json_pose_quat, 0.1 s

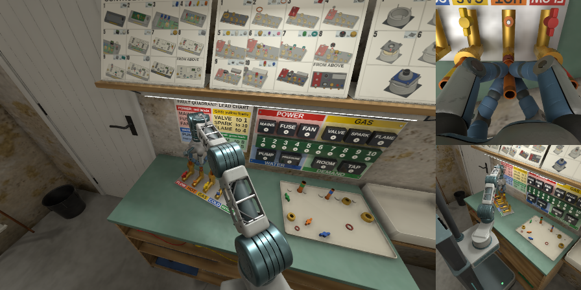R 612 392 137, 0 0 -100, 91 42 0, 9, tips 0 -13 158, 15 0 157, 0 15 158, -14 0 156. Base. Camera 25 180 735, 78 15 -61, 19 -98 0
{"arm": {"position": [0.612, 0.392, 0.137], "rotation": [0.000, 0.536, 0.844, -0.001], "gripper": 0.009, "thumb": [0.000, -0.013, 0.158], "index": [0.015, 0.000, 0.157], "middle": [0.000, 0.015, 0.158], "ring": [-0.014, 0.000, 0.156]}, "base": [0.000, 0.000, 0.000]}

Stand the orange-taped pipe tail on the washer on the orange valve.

{"arm": {"position": [0.612, 0.392, 0.126], "rotation": [0.001, 0.536, 0.844, -0.001], "gripper": 0.000, "thumb": [0.000, -0.002, 0.152], "index": [0.000, 0.002, 0.149], "middle": [0.001, -0.002, 0.149], "ring": [-0.001, 0.002, 0.149]}}
